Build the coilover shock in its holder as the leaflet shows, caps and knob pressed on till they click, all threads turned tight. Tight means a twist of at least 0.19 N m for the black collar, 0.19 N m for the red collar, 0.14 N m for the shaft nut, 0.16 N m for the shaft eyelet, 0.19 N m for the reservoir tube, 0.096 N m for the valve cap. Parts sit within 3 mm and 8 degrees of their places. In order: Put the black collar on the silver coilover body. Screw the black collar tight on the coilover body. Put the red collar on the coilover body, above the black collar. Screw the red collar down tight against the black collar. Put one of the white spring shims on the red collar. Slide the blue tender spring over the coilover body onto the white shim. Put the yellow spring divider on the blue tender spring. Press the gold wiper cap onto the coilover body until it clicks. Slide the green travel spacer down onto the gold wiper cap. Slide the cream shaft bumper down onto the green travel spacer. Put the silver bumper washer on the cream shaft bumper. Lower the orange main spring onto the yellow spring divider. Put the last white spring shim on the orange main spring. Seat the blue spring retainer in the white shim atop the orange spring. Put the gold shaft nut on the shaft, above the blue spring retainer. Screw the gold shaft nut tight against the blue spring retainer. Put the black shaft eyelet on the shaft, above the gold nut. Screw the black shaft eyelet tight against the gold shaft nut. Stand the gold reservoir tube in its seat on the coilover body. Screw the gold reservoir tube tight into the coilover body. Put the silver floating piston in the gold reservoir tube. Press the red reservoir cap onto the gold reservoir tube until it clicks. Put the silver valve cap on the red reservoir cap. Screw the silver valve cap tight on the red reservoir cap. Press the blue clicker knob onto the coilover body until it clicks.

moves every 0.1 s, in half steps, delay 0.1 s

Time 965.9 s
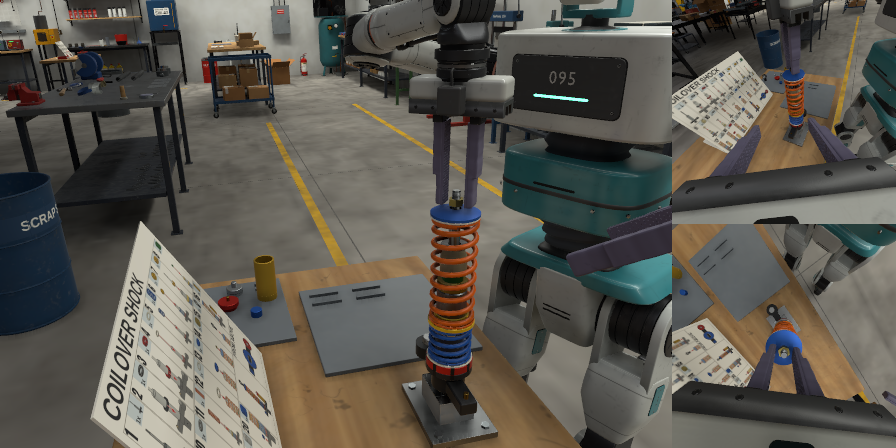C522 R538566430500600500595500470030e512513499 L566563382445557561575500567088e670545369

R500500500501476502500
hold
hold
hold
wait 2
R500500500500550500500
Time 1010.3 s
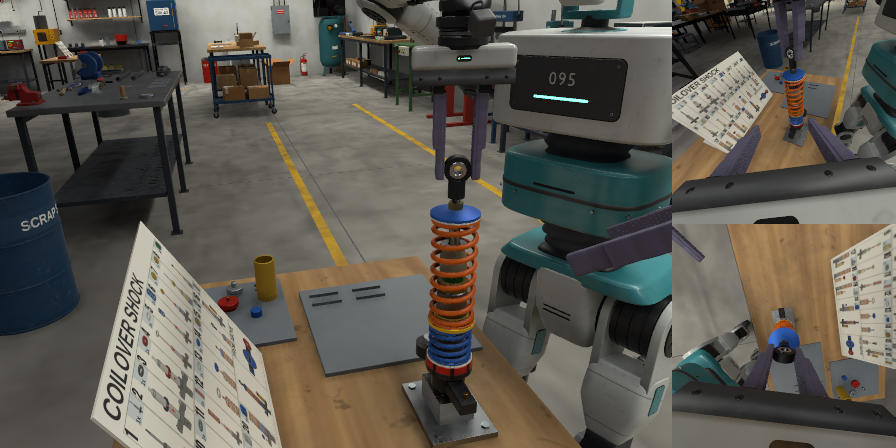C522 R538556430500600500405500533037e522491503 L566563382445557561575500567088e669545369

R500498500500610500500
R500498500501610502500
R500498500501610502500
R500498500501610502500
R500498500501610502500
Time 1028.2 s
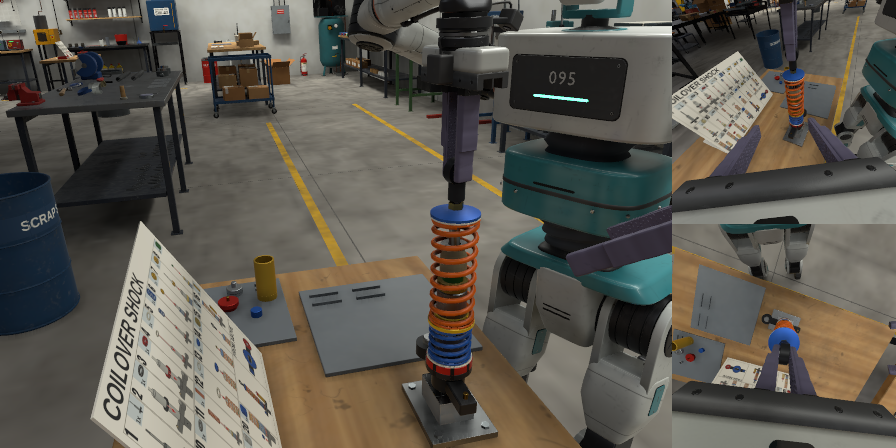C522 R538556430500600500518500402017e516504500 L566563382445557561575500567088e670545369

R500500500500612500500
R500500500500612500500
R500500500500612500500e508476507
R500500500500612500500
R500500500500612500500
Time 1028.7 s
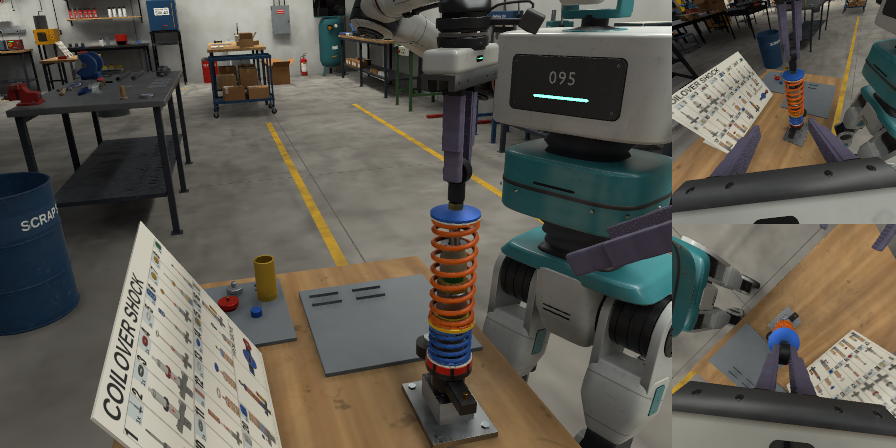C522 R538556430500600500423500437017e517498501 L566563382445557561575500567088e670545369

R500500500500612500500
R500500500500612500500
R500500500501612502500
R500500500501612502500e519470505
R500500500501614502500
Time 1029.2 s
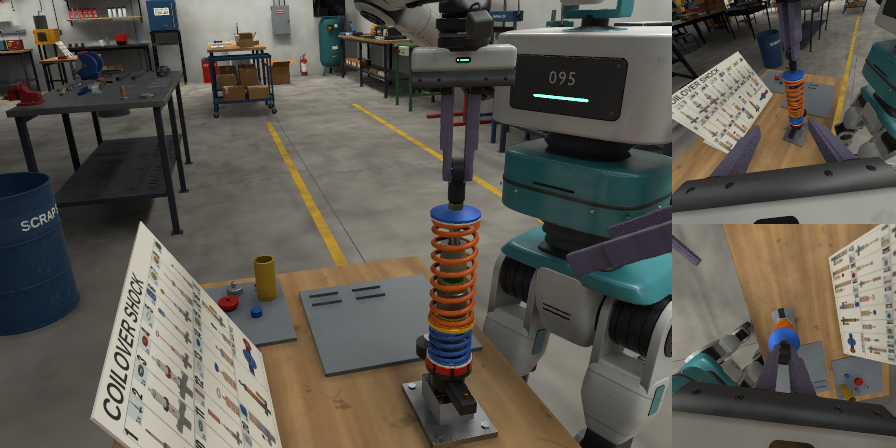C522 R538556430501600500407501537017e520492503 L566563382445557561575500567088e670545369

R500500500501612502500
R500500500501612502500
R500500500501612502500
R498500501500612500500
R498500501500612500500e526470501
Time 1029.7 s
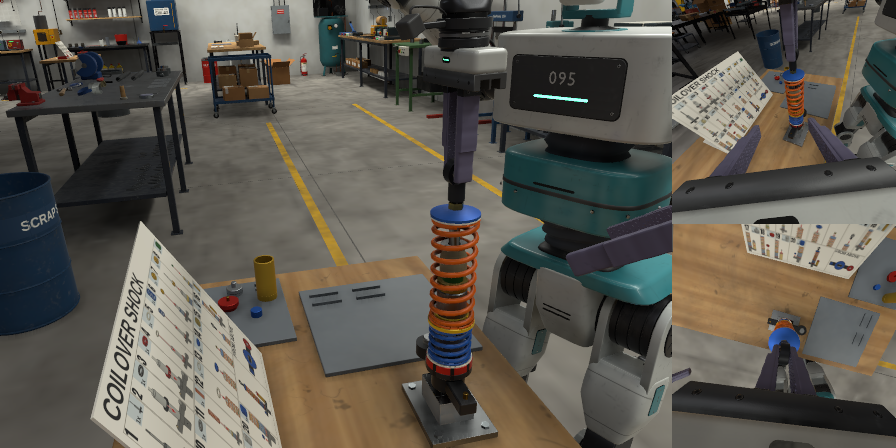C522 R538557430500600499499501600017e525485504 L566563382445557561575500567088e669545369

R500500500503612501500
R500500500501612502500
R498500501500604500535
R498500501500566500500
R500500500
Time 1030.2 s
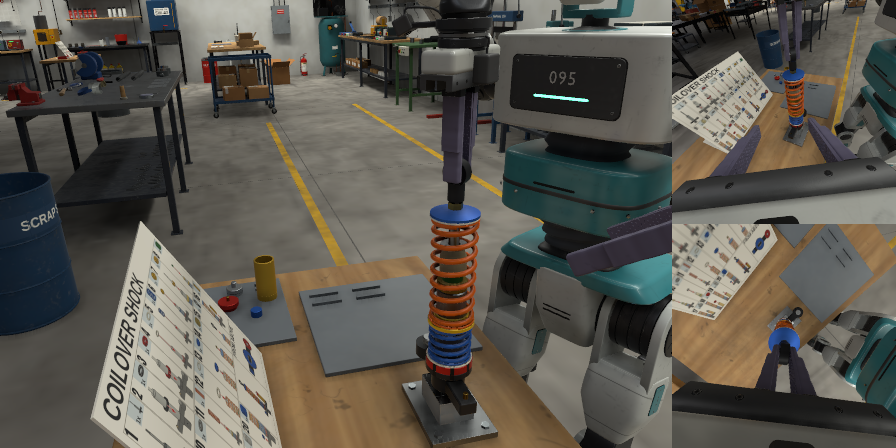C522 R538557430500600499572500569017e532479504 L566563382445557561575500567088e670545369

hold
hold
hold
hold
hold
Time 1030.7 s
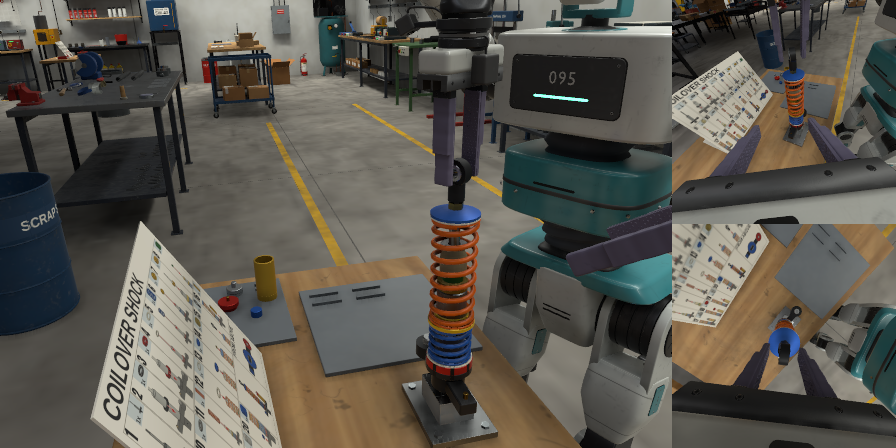C522 R538557430500600500573500569052e532479504 L566563382445557561575500567088e670545369

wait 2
R500500500502454499500
R500500500502406499500
R500502500500388500500
R500500500498388501500
R500500500500388500500e478524498
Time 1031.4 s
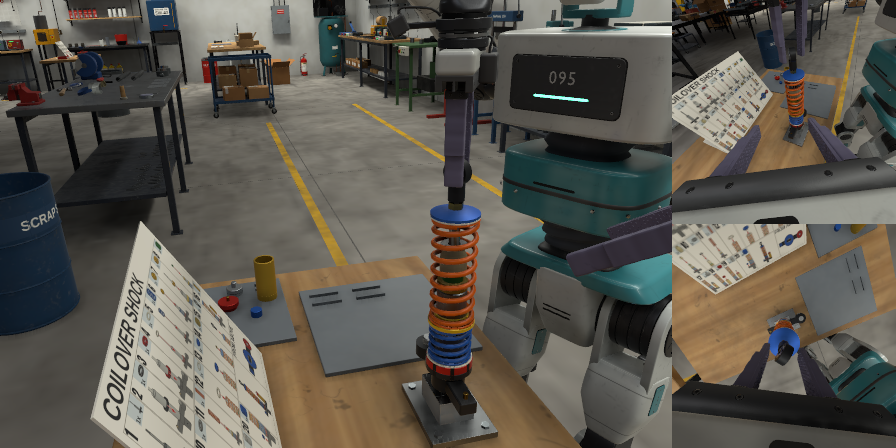C522 R538557430500600500514500599052e526485504 L566563382445557561575500567088e670545369

R500500500500388500500
R500500500500388500500
R500500500500388500500
R500500500500388500500
R500500500500388500500e488520495
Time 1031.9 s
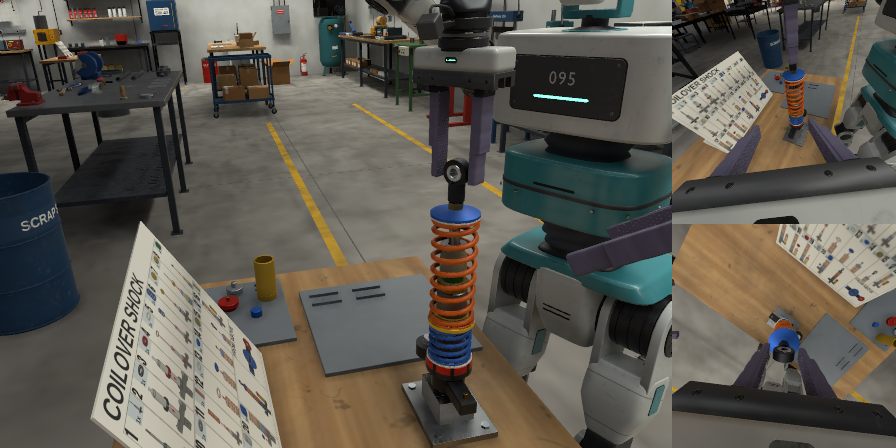C522 R538556430500600500414500551052e521492503 L566563382445557561575500567088e670545369

R500502500500388500500
R502502499500388500500
R500500500500388500500
R500500500500388500500
R500500500500388500500
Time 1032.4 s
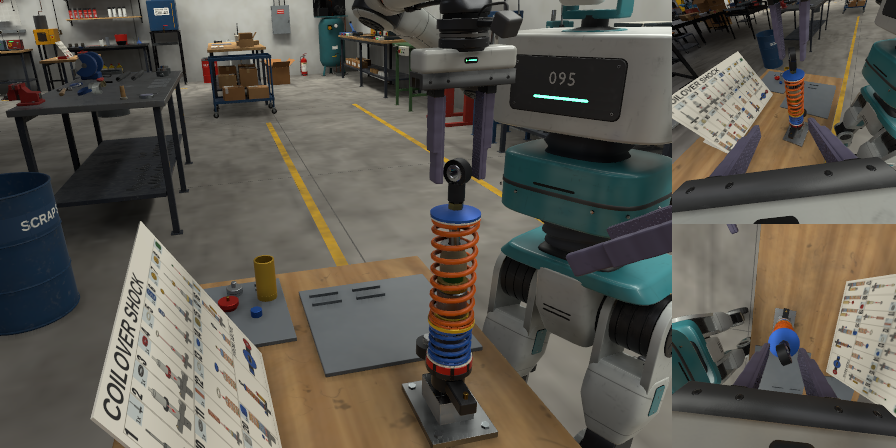C522 R538557430500600500409500458052e517498502 L566563382445557561575500567088e669545369

R500500500500388500500e494516494
R500500500500388500500
R500500500501388502500
R500500500500388500500
R500500500502388499500
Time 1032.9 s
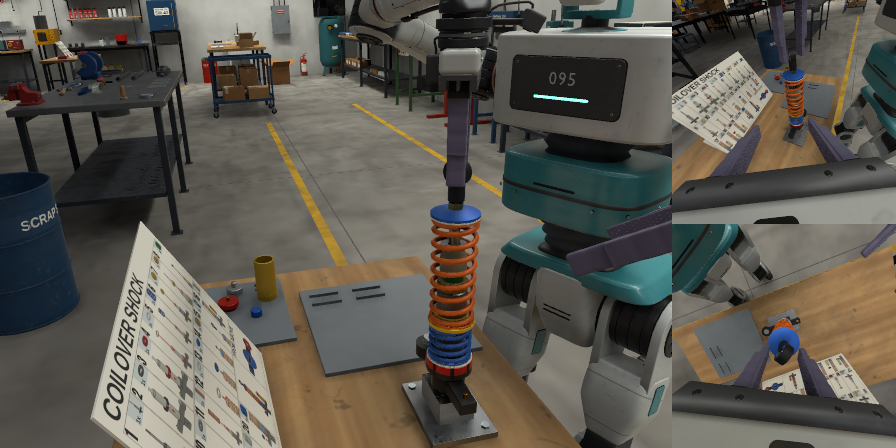C522 R538557430500600500493500400052e515504500 L566563382445557561575500567088e669545369

R500500500500388500500
R500500500500396500460
R500500500501436502460e501502497
R500500500501478502460
R502500499500496500500
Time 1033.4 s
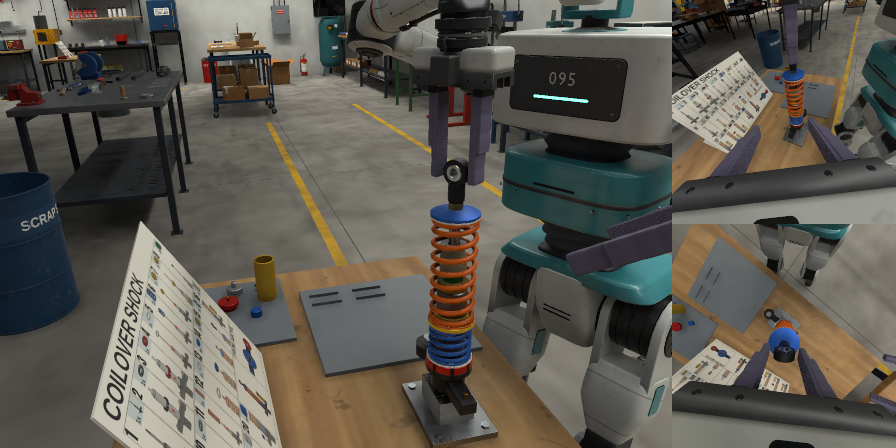C522 R538557430500600500568500427052e515506499 L566563382445557561575500567088e669545369

hold
R500500500500500500463
hold
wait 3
R500500500500546500500
R500502500500592500500
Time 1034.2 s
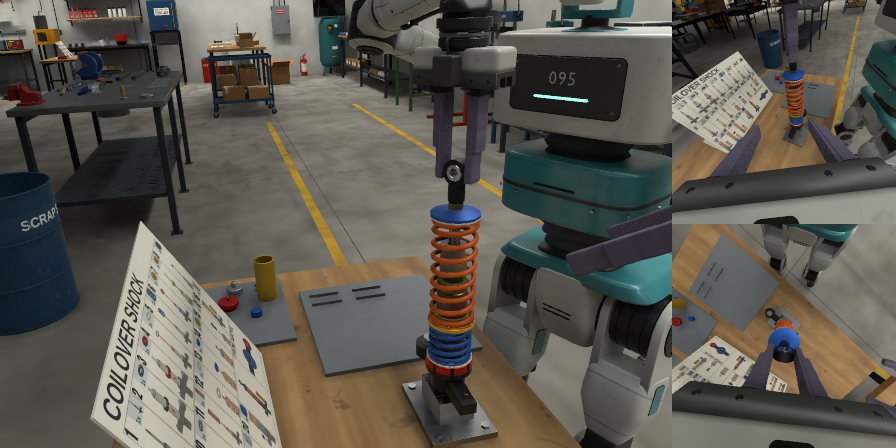C522 R538557430500600500565500424037e515506499 L566563382445557561575500567088e670545369

R500502500500608500500
R500502500500610500500
R500502500500610500500
R500502500500610500500e507476508
R500502500500610500500
